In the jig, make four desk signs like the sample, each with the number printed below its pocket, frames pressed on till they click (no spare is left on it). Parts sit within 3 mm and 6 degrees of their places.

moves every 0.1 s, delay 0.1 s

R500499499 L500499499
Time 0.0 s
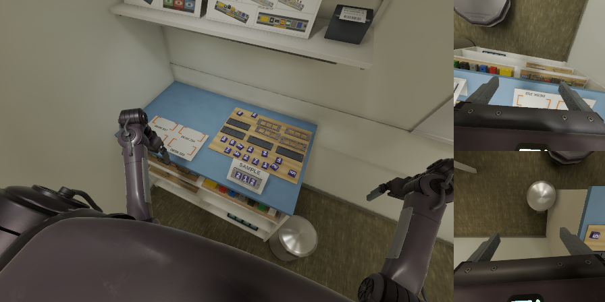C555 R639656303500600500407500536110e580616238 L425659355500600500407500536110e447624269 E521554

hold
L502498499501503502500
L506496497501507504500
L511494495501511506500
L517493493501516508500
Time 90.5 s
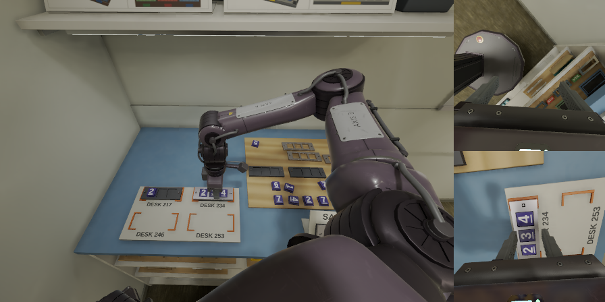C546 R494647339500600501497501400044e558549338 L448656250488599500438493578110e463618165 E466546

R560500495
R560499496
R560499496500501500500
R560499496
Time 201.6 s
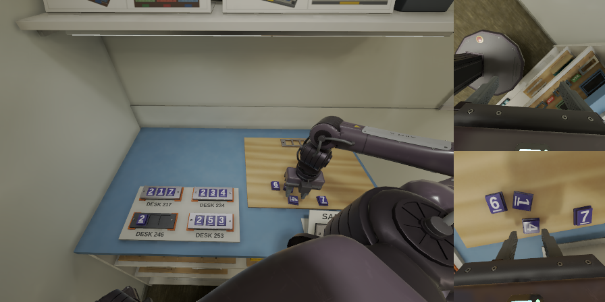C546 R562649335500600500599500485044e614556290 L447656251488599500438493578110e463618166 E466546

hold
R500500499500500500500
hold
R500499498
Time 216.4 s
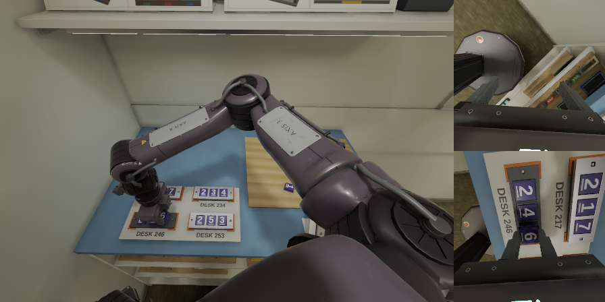C546 R446649315500600500502500600032e512550332 L448655250488599500437493578110e464618165 E466546

R500509499
R501510500499500500500
R501507500
R501506500500500500500
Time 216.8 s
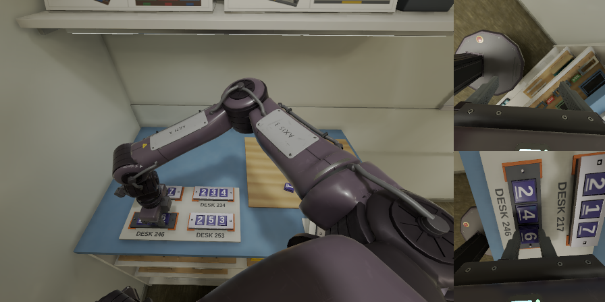C546 R446652315500600500502500600032e511552332 L448655250488599500437493578110e464618165 E466546

R501505499
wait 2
R501500500500500500510
R501500500500500500508
hold
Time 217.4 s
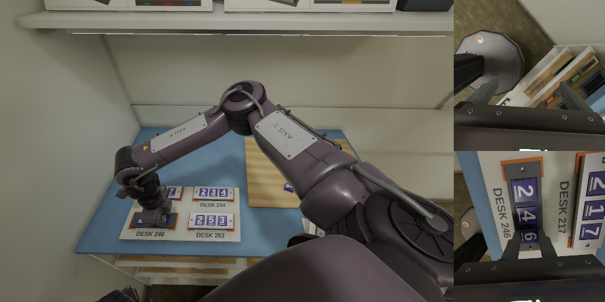C546 R446654315500600500502500600032e511553332 L448655250488599500437493578110e464618165 E466546

hold
hold
hold
R500498499
R500495499
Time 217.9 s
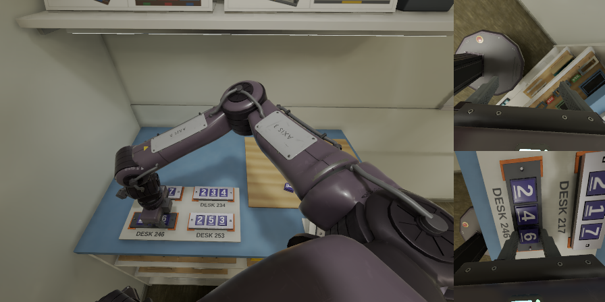C546 R446654315500600500502500600040e511553332 L448655250488599500437493578110e464618165 E466546

R501491499
R501487500
R500484500
R501486499
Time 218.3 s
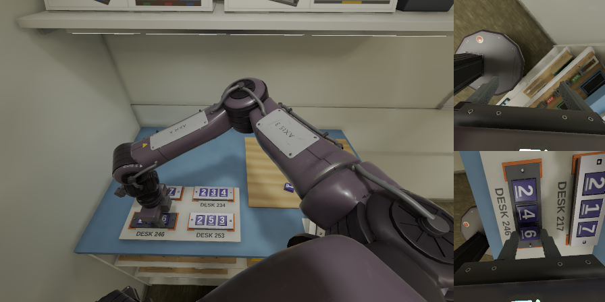C546 R446651316500600500502500600040e511552332 L448655250488599500437493578110e464618165 E466546

R501489499
hold
hold
R501500499
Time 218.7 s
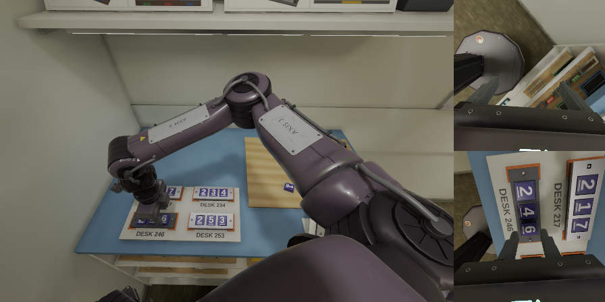C546 R446646315500600500502500600040e512549332 L448655250488599500437493578110e464618165 E466546

hold
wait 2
B497497504
B490490517
B481479535
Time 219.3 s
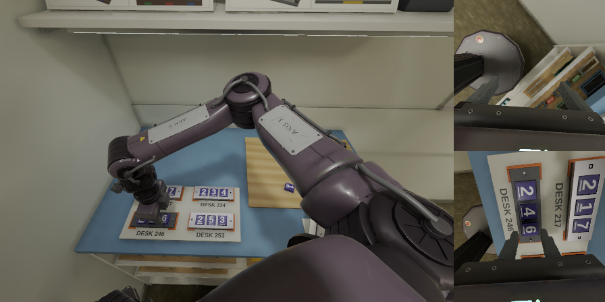C546 R446647315500600500502500600040e513549332 L448656250489599500437493578110e464618165 E466546

B473469550
B467462559
B465460562
B467462560
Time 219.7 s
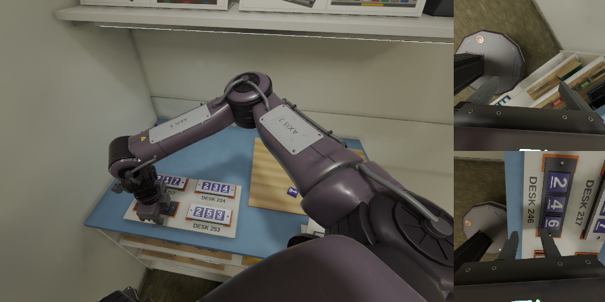C546 R446646315500600500502500600040e512549333 L449655250488599500438493578110e460618167 E466546

B473469551
B481478536
B490489519
hold
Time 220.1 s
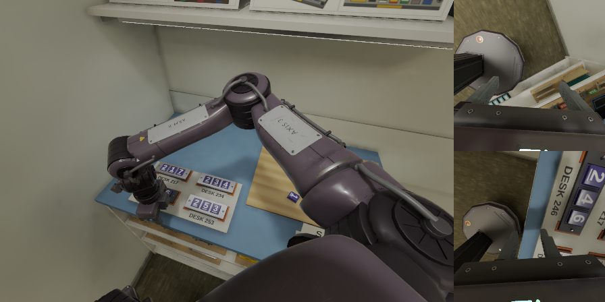C546 R445646316500600500502500600040e510550333 L447655251488599500438493578110e461618167 E465546

hold
hold
hold
hold
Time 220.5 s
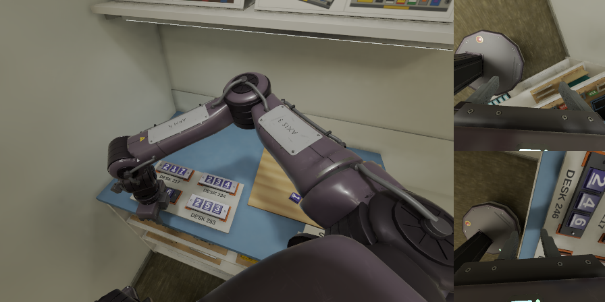C546 R446647315500600500502500600040e512549332 L448655250489599500437493578110e465618165 E466546

hold
hold
hold
hold
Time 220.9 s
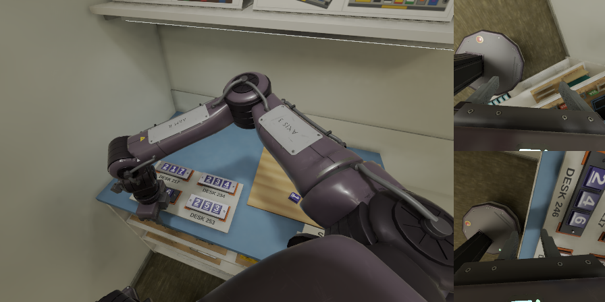C546 R446646315500600500502500600040e512549332 L448655250488599500438493578110e464618165 E466546

R501499499500500500523
R503499500500501500500
R507499503500504500500
R518499508500510500500
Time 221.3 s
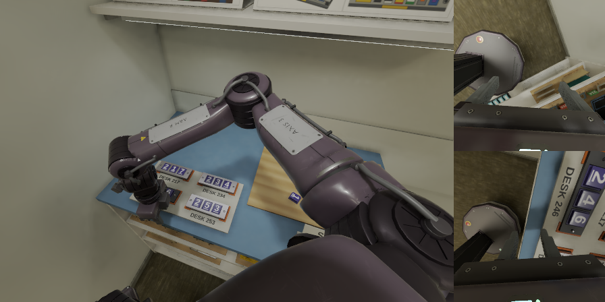C546 R447646316500600500504500600040e512549333 L448655250488599500437493578110e464618165 E466546

R530500513500517500500
R541500519500525500500e538492512
R550499523500530500500e546490511
R554498525500532500500
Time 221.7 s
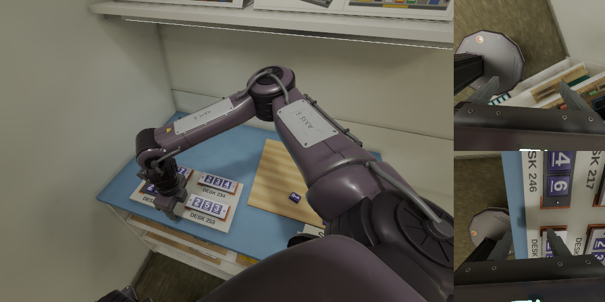C546 R461646323500600500534500594063e524548337 L448655250489599500438493578110e464618165 E466546

R555499525500533500500
R555500525500533500500
R555500525500533500500
R555500526500534499500
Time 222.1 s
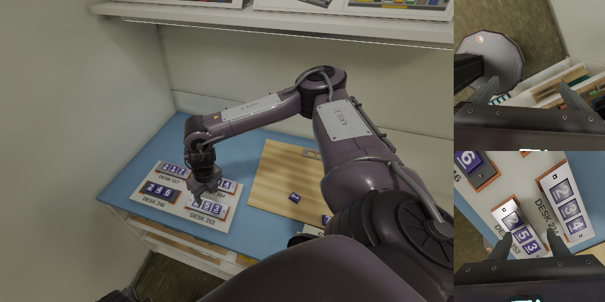C546 R485646334499600500576501565063e550548339 L448655250488599500438493578110e464618165 E466546

R555499525500534499500e552502486
R555499525501533499500e548500483 Le500501501
R555499525500533499500e546502480
R555499525500533500500e542503477
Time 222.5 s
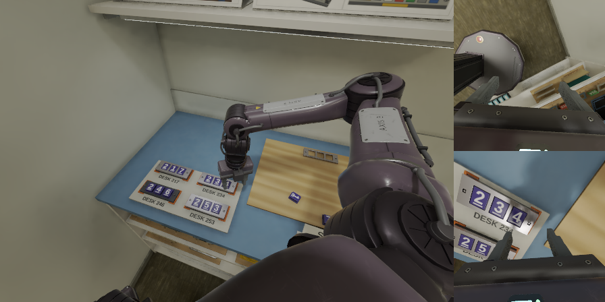C546 R510646346500600500598500518063e574550333 L448655250488599500437493578110e464618165 E466546

R554500525500533500500e536504477
R554499526500533499500
R554499526500533499500
R554499525501533499500
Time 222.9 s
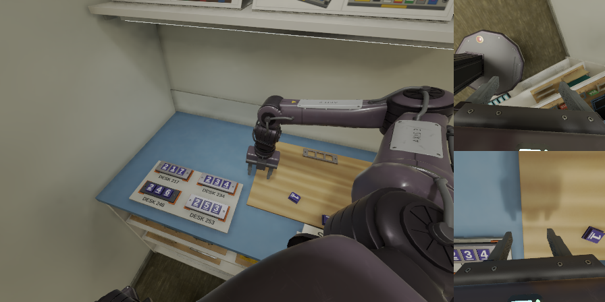C546 R534646358500600499594500467063e591551323 L447655250488599500437493578110e463618165 E466546

R555499524501533499500
R555499524500533500500
R554499525500533500500
R554499526500533499500
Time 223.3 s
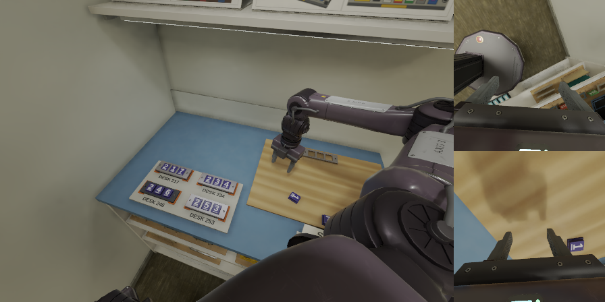C546 R559646370499600500566500425063e599553314 L447655250488599500438493578110e463618165 E466546

R554499525500533499500
R554499525500533499500
R554499525501533499500
R554500525501533499500
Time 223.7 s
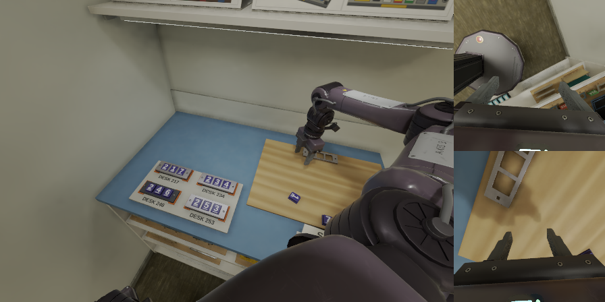C546 R583646381500600499520499402063e600554314 L447655250488599500437493578110e463618165 E466546

R551501523501531499500
R543502520500526500500
R532503515500520500500e472504522
R519501509501513499500
